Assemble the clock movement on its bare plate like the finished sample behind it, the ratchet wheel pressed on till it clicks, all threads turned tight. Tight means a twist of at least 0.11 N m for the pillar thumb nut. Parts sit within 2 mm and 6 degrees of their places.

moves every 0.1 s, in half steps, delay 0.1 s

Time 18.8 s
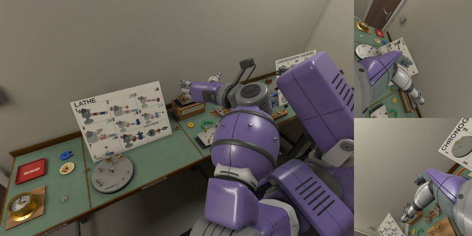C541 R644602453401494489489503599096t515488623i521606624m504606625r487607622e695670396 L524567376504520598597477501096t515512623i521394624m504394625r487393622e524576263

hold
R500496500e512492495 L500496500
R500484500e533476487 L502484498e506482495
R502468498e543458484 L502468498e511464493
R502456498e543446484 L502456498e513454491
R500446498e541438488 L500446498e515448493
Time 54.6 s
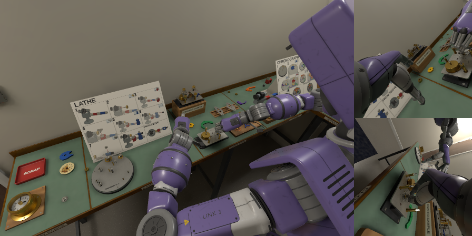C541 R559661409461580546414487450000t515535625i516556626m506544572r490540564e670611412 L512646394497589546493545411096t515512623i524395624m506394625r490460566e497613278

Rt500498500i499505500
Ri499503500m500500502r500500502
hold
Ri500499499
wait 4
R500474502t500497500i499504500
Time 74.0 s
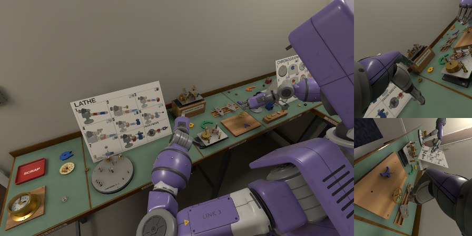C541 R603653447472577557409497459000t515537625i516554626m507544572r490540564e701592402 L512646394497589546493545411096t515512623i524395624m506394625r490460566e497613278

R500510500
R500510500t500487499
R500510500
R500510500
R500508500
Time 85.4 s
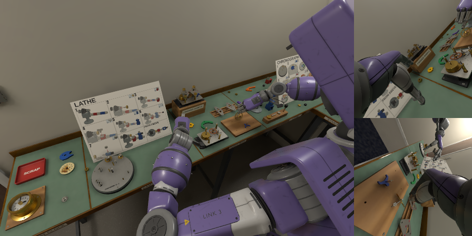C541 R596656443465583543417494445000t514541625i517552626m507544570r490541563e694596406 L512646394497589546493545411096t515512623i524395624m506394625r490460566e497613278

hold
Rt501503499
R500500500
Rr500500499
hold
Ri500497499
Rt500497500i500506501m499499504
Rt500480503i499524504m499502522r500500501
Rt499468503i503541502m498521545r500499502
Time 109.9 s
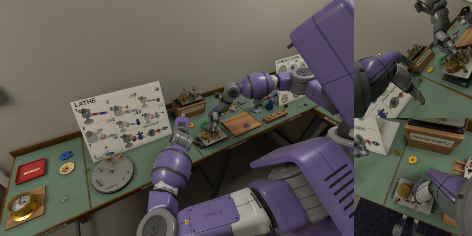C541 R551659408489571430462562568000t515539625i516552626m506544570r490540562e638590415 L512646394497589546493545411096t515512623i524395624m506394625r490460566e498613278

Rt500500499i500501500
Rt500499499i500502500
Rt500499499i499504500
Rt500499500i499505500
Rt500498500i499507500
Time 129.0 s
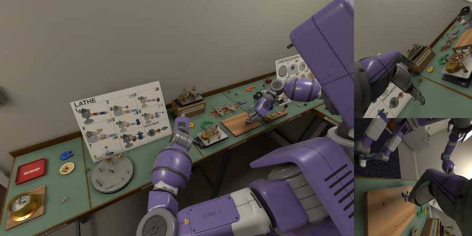C541 R605658429446583512469494405000t515537624i516554626m506543572r490540564e692603405 L512646394497589546493545411096t515512623i524395624m506394625r490460566e497612278

R500438500e508472501
R500444500e504480502
R500460500e504486500
R500480500
R500494500
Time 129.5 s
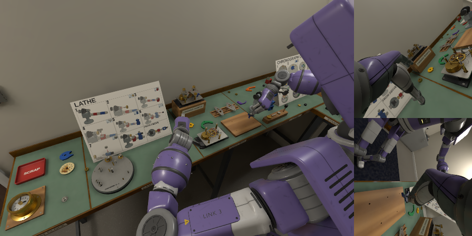C541 R605645429446583512469494405000t515537624i516554626m506543572r490540564e694597405 L512646394497589546493545411096t515512623i524395624m506394625r490460566e497612278

hold
hold
hold
R485500493500514502500
R471500487498530502500
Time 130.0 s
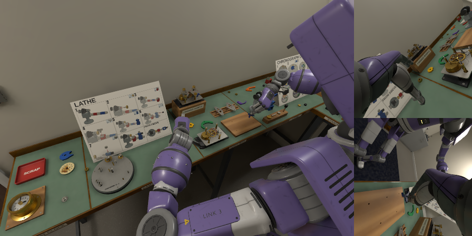C541 R605645429446583513467494406000t515537624i516554626m506543572r490540564e694597405 L512646394497589546493545411096t515512623i524395624m506394625r490460566e498612278

R466500483498538502500
R464500481500538500500
R464500483500538500500
R464500485500538502500
R464500483498536502500e500486502
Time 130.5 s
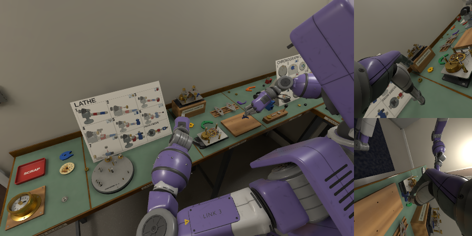C541 R595645425453583530437493422000t515537624i516554626m506543572r490540564e698596403 L512646394497589546493545411096t515512623i524395624m506394625r490460566e498612278

R464500483498538502500
R464500483500538500500t499502499
R464500483500538500500
R464500483498538502500
R462500483498538502500
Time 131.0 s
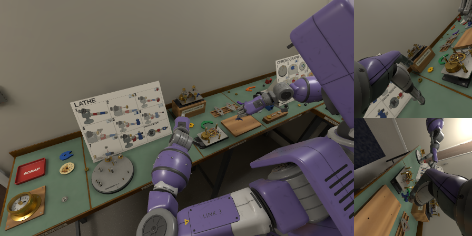C541 R586645421466583544415492448000t514537624i516554626m506543572r490540564e695593405 L512646394497589546493545411096t515512623i524395624m506394625r490460566e498612278

R463498485500538502500
R463498485500538502500
R463498487500538502500
R463500487500540502500
R463500487500538502500
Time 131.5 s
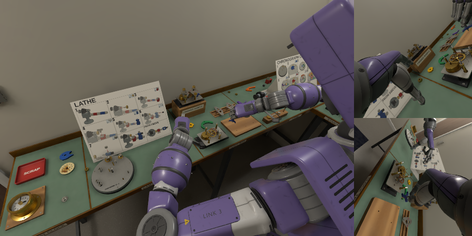C541 R577645417481583553402491481000t514537624i516554626m506543572r490540564e684601410 L512646394497589546493545411096t515512623i524395624m506394625r490460566e498612278

R463498485498538502500
R463498485498538502500
R463500487500536500500
R465504489500536500500e412520504
R469512489500534500500e419520497
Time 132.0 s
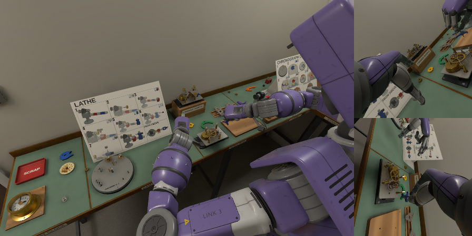C541 R567645414499584555402489516000t514537624i516554626m506543572r490540564e663610413 L512646394497589546493545411096t515512623i524395624m506394625r490460566e498612278

R481534492500522500500e451526490
R491556495e485530487
R498558498t501503500
R500542500
R500524500
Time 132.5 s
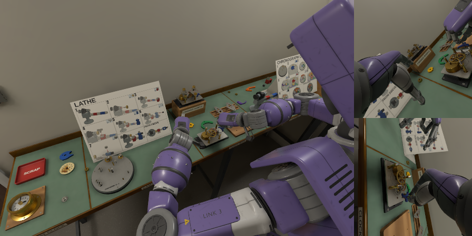C541 R564656412507584554405489529000t514537624i516554626m506543572r490540564e652617411 L512646394497589546493545411096t515512623i524395624m506394625r490460566e498612278

hold
hold
hold
hold
R502500500500502502500
R502502500498508504500
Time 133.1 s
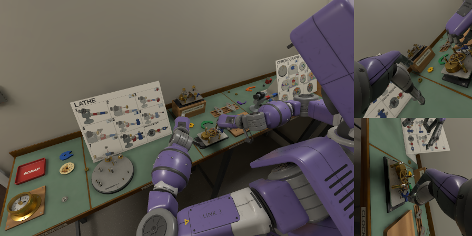C541 R564658412507584554405489528000t515537624i516554626m506543572r490540564e653618410 L512646394497589546493545411096t515512623i524395624m506394625r490460566e498612278

R502504500498510504500
R500504500
R500506500
R500508500
R500506500
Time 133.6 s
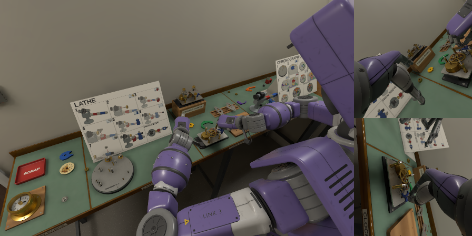C541 R564659412507584554407487533000t515537624i516554626m506543572r490540564e653620409 L512646394497589546493545411096t515512623i524395624m506394625r490460566e498612278

hold
hold
hold
R500502500
R498506500502502498500
R498508498
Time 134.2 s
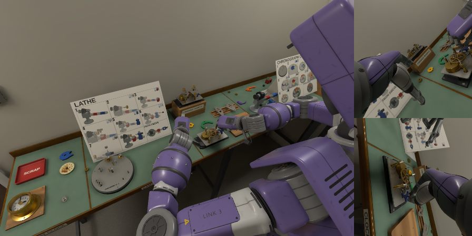C541 R564660412508584554407487533000t515537624i516554626m506543572r490540564e653620409 L512646394497589546493545411096t515512623i524395624m506394625r490460566e498612278

R498510498500504498500
hold
R500504500
hold
hold
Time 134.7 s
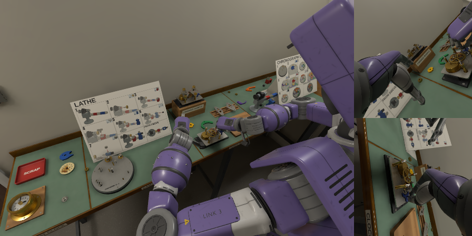C541 R564661412510584554407488535000t515537624i516554626m506543572r490540564e651621408 L512646394497589546493545411096t515512623i524395624m506394625r490460566e498612278

hold
Rt500501500i500499500
Rt501500500i500499500
R500500500t500499500i500501500
Rt500498500i500502500
Rt500497500i500503500
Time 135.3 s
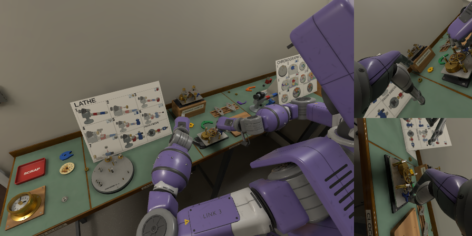C541 R564662412510584554407488535000t515536625i516554626m506543572r490540564e651622408 L512646394497589546493545411096t515512623i524395624m506394625r490460566e498612278

R500500500502500500500t500497500i499503500
Rt500497500i499506500m500500501r500500501
Rm500500502r500500502
Ri500503500
Rt501500500
